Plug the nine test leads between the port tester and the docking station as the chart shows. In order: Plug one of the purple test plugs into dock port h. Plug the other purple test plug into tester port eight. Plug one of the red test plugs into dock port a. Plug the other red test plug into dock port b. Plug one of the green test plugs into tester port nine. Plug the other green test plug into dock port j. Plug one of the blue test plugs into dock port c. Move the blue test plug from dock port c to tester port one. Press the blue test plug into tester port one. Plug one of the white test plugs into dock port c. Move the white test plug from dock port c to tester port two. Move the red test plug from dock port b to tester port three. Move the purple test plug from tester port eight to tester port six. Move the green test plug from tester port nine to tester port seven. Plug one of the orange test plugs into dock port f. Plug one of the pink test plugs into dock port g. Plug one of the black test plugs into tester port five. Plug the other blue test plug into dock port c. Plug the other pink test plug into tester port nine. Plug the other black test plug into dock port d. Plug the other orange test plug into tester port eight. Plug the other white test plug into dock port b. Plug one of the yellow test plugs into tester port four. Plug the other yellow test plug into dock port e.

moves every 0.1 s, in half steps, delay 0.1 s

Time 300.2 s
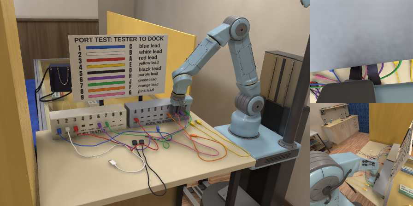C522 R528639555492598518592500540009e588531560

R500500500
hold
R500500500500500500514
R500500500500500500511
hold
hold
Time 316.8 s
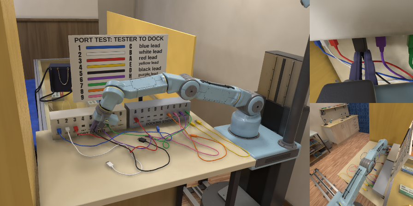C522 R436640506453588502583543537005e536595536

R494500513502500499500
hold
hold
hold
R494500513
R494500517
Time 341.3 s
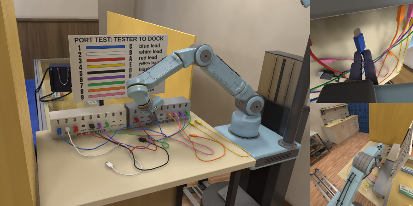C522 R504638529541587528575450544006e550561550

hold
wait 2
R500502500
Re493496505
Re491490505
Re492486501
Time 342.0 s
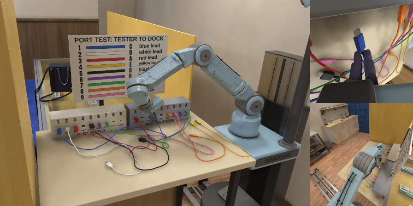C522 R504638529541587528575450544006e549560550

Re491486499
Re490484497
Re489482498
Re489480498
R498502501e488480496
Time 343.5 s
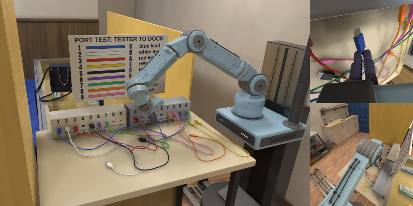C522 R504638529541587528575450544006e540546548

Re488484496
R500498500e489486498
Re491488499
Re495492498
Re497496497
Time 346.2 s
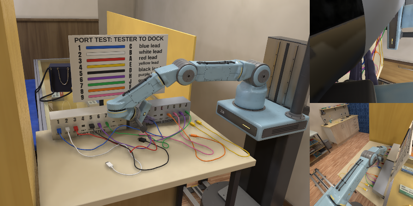C522 R501639533576548544544413520006e531578536

R494502513
R496500512
R496500512
R494500513
R493500511500498500500
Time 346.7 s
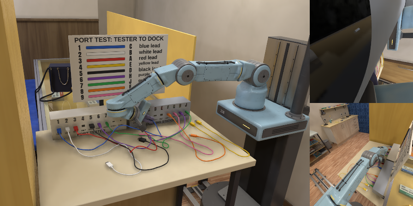C522 R501640535576548543544413520006e531578537

hold
hold
R495500510503496501500
R495500515503494501500
R493500515504494500500
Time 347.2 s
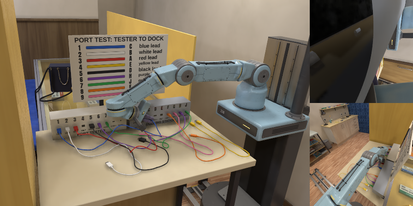C522 R500640536576548544544413520006e531578537

R493500515504494500500
R493500515
R494500517
hold
R493500515
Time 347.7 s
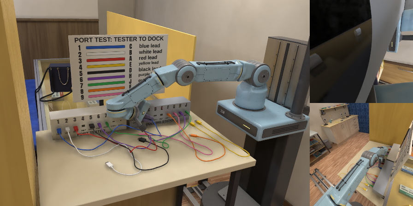C522 R500640537575548546544412520006e531579537

R497500508
R500500500
R499500498
hold
hold
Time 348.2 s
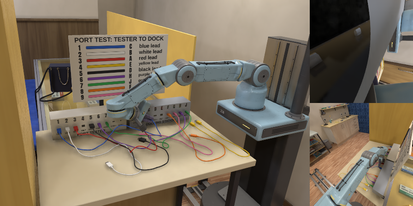C522 R500640537574548547544412519006e531579536

R500500500500500500514
R500500500500500500512
hold
hold
hold
R500500500
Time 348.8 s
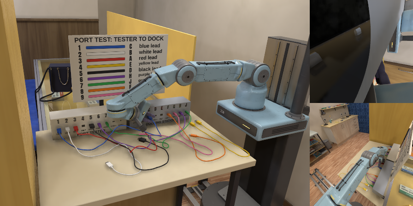C522 R500640536574548547544412519018e531579536

R499498498498498501500
R492484490497496503500
R487470483496496506500
R494472483493492509500e500460506
R501482485487486511500e497442520
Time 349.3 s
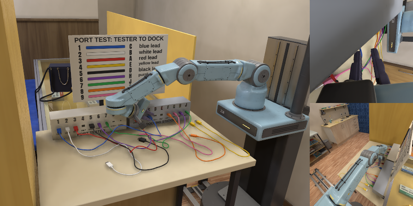C522 R499635534571552548546415524018e532574536

R503486484484484515500
R506492481484482519500
R506492481481480522500
R507492480480480520500
R506494481480480520500
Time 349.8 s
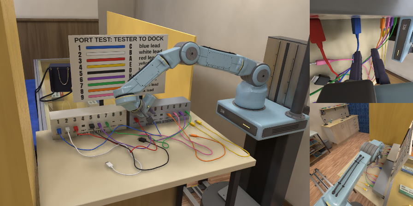C522 R500633529551571548553429547018e534555541

R503494480480478520500
R504494481480478520500
R504496481480480520500
R504498481480480520500
R504498481482480520500
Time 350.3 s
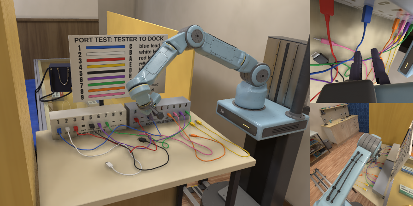C522 R501632523527587541554451569018e538540546

R502498482482480520500
R502496482480480520500
R504498481480478520500
R505498479480478520500e514468525
R504500477480478520500
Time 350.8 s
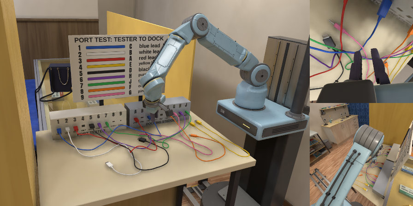C522 R502631518503596527545475586018e543530552

R503498480480480520500
R504500477480480520500
R505500474482480520500
R504500477485482516500
R503498486490490508500
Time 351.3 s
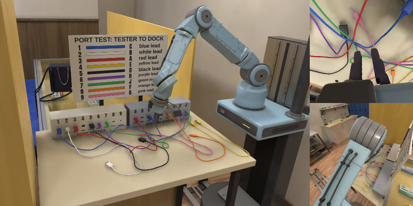C522 R504631512482598508530498595018e547523555

R501500497496498501500
hold
hold
R493516515501488502500
R487534528501474504500
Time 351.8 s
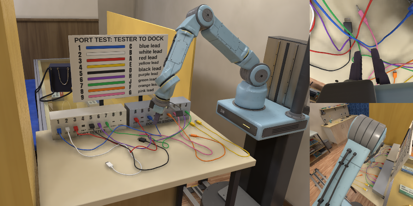C522 R503632512480598505526500597018e546523556

R485540529502468506500
R487538522500466506500
R486546514500468506500e479528508
R481554507501474504500
R470548501501484502500
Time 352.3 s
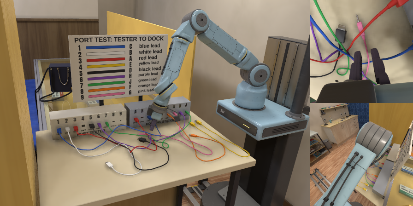C522 R499645518475597499497500600018e541530558

R463534497
R461522500
R470512499
R483504500
hold
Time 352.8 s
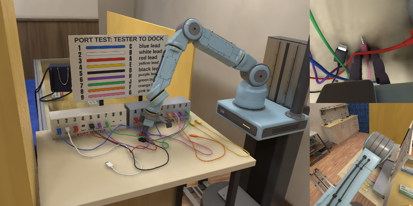C522 R491650517475597499495500600018e536538559

hold
R499502498501500502482
hold
R499502498500500500500
hold
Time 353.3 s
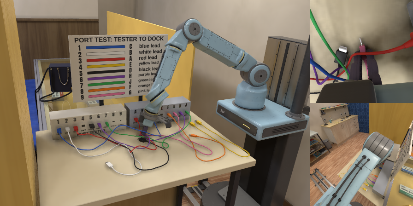C522 R491650517474597499495500600009e536538558

R503500501
R522494502500506500500
R541484506500512500500
R540468504500522500500
R529460502500532500500
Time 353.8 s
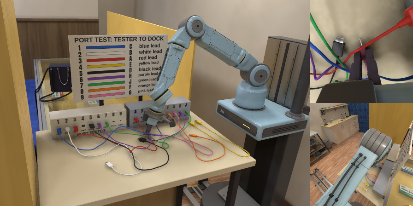C522 R497647518474597501504500600009e541532556

R513458499500534500500
R499456498501536502500
R489458498500536500500e509486501
R481464496500536500500e504494500
R473476497500536500500e499504492
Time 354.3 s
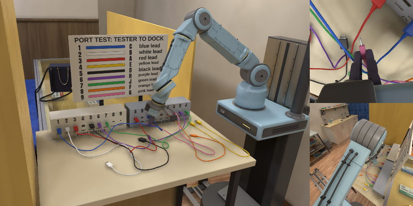C522 R497636518476596510537500593009e545526555

R467482493501536502500e495512487
R462490491501536502500
R460496491500534500500
R460498491500534500500
R460500491501536502500
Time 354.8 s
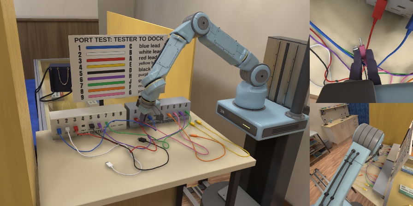C522 R487633515480596518566499575009e542531550

R458500490501536502500
R456502491501534502500
R452506499501536502500
R451512506501534502500
R454522520501528502500
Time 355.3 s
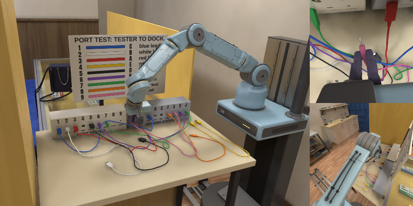C522 R474634514486596525587499549009e537543544

R460530530498520501500
R470524535498510501500
R482512530
R494504517
hold
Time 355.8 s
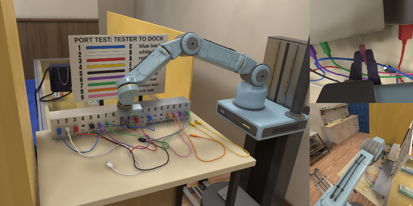C522 R467639522488596526592500540009e534550546

hold
hold
R497500503
R494500507
R493500509
R495500510
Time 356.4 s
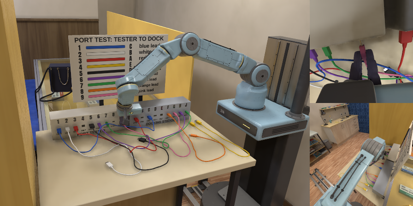C522 R467639523488596526591500540009e533550547

R496500512
R494500513
R492498514e492504514
R491498516
R490498519
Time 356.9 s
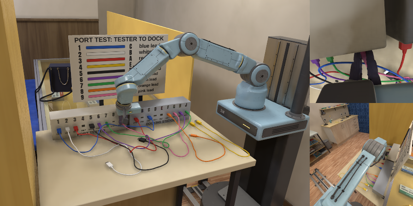C522 R466640525489596525592500540009e532551550

R490500519503500501500
hold
hold
R497500503
R499500498
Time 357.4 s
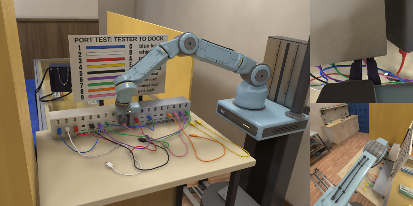C522 R465640526489596525592500540009e532551550

R500498496
hold
hold
R499498498500500500520
hold
hold
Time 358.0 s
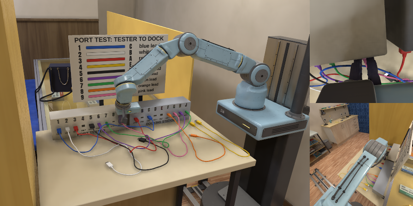C522 R465639526489596526592500540013e532551550

hold
hold
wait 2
R499498498
R501488491500498500500
R509468479500496500500
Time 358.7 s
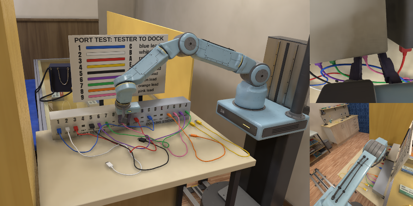C522 R465638525489596526591500541029e533551549

R527460469499486498500
R545468460497474499500
R555482458497466497500
R555490458497464497500
R553496459497462497500
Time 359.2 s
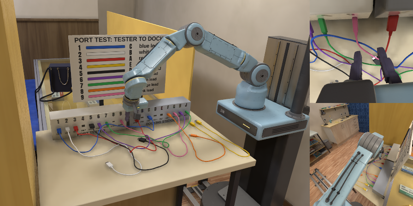C522 R477631515485597521579500561029e539538548

R551500459496462495500
R553502459496462495500e510480505
R553502459497464497500
R553504459499468496500
R549504460499472496500
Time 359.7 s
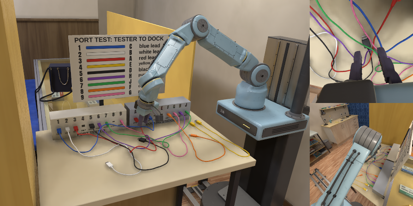C522 R491631504482598512553499585029e543532547

R535502474499482498500
R515500490
hold
R500502500499500498500
R500500500
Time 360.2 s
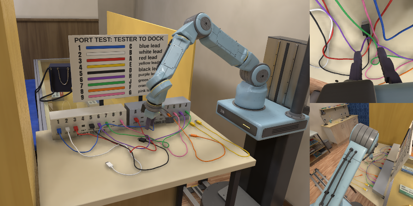C522 R496632500482598510546499589029e544531546

hold
hold
R477516483498500501500
R456534468
R457552471
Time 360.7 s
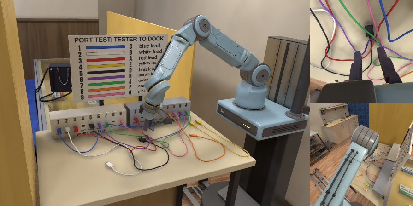C522 R491635497483598509546500589029e541536544

R472558487
R483552500e480544493
R489546504e485534499
R501524519e493508509
R510508533e500486522
